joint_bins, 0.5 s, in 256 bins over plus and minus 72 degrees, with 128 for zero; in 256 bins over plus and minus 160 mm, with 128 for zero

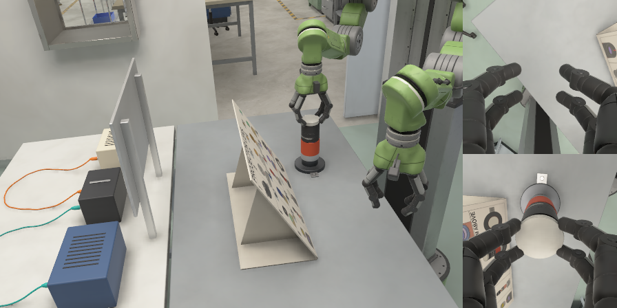R joints -22 -49 84 79 116 152 -17, 355 -87 1027, 1 0 -100, -90 43 0, 39, tips 18 -28 146, 18 27 146, -18 27 146, -18 -27 146. L joints 17 4 69 38 122 145 -139, 539 338 1052, -1 0 -100, 43 -90 0, 42, tips 18 29 147, 18 -29 147, -18 -29 146, -18 29 147. Torso joints 824. Base. Camera 1182 727 1625, -46 -72 -53, -81 58 -8

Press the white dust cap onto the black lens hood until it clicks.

128 130 125 129 130 126 130 49 128 128 128 128 128 128 128 128 128 128 128 128 128 128 128 128 128 128 128 85 128 128 128 128 128 128 128 128 128 128 128 128 128 128 128 128
